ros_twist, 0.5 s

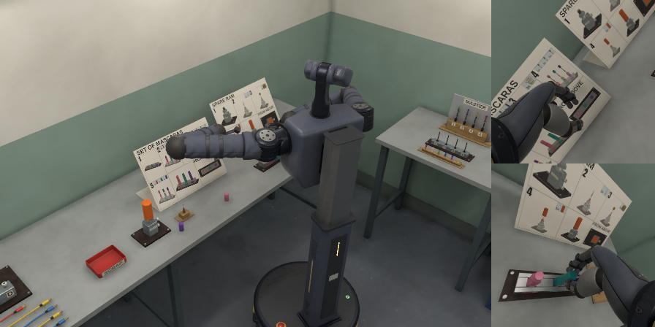R 506 -76 114, 3 1 -100, 99 -10 3, 12, tips 15 32 124, 24 59 126, 5 59 125, -10 42 56, -22 42 51. L 461 280 166, 0 -1 -100, -100 4 0, 31, tips 15 -24 125, 24 -70 125, 7 -70 125, -10 -41 66, -22 -39 60. Base. Camera -1287 996 1494, 72 -36 -59, -45 -89 0

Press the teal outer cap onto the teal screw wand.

right_twist: {linear: {x: -0.007, y: -0.018, z: 0.059}, angular: {x: -0.02, y: 0.01, z: 0.02}}
right_gripper: {position: 0.025}
right_thumb: {thumb_x: -0.002, thumb_y: -0.042, thumb_z: 0.008}
right_index: {index_x: 0.003, index_y: 0.034, index_z: 0.005}
right_middle: {middle_x: 0.000, middle_y: 0.027, middle_z: 0.005}
right_ring: {ring_x: 0.000, ring_y: 0.000, ring_z: 0.000}
right_little: {little_x: 0.000, little_y: 0.000, little_z: 0.000}
left_twist: {linear: {x: -0.181, y: 0.004, z: -0.096}, angular: {x: 0.01, y: 0.00, z: -0.86}}
left_gripper: {position: 0.033}
left_thumb: {thumb_x: 0.000, thumb_y: 0.000, thumb_z: 0.000}
left_index: {index_x: 0.000, index_y: 0.000, index_z: 0.000}
left_middle: {middle_x: 0.000, middle_y: 0.000, middle_z: 0.000}
left_ring: {ring_x: 0.000, ring_y: 0.000, ring_z: 0.000}
left_little: {little_x: 0.000, little_y: 0.000, little_z: 0.000}
cmd_vel: {linear: {x: 0.000, y: 0.000}, angular: {z: 0.000}}
